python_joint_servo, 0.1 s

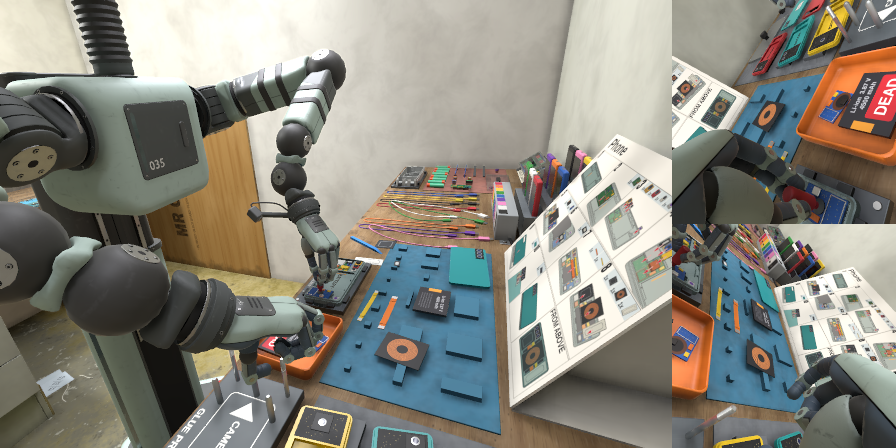R joints 139 56 4 119 -7 -2 -87, 461 -244 92, 15 14 -98, 69 69 21, 29, tips 13 11 91, 13 67 91, 6 37 62, -8 34 55. L joints 107 18 54 125 35 38 -28, 406 0 51, 1 -7 -100, -85 53 -4, 5, tips 11 -31 104, 19 -48 105, 5 -48 105, -9 -36 47. Torso joints 720. Base. Camera 614 -508 381, -29 88 -38, 95 29 -6
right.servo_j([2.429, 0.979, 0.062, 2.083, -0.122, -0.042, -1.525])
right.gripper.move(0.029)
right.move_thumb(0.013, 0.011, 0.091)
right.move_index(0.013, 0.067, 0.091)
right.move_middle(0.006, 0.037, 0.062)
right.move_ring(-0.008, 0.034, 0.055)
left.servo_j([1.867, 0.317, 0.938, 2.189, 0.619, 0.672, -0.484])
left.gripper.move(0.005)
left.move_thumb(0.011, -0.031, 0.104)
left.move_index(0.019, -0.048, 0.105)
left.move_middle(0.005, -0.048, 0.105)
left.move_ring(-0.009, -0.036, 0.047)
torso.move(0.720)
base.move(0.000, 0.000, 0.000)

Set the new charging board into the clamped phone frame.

right.servo_j([2.434, 0.980, 0.060, 2.087, -0.120, -0.040, -1.525])
right.move_thumb(0.012, 0.010, 0.091)
left.servo_j([1.882, 0.322, 0.942, 2.202, 0.628, 0.664, -0.472])
left.gripper.move(0.000)
left.move_thumb(0.013, -0.042, 0.101)
left.move_index(0.019, -0.042, 0.103)
left.move_middle(0.005, -0.043, 0.103)
